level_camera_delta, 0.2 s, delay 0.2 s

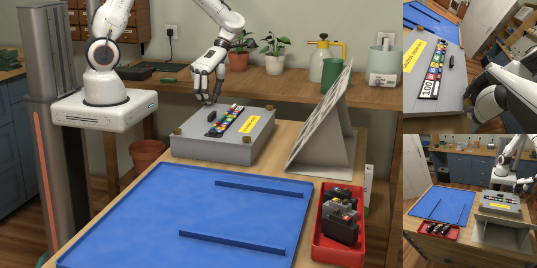R 27 505 1664, 0 100 -1, -74 -1 -67, 16, tips 19 46 176, 34 83 177, 9 84 178, -14 58 83, -31 58 75. Base. Camera 599, -1 36 93, 100 2 0

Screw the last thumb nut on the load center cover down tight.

R500501501501599500484t507512497i499496499m499491496r500502497l500500499 B500500500
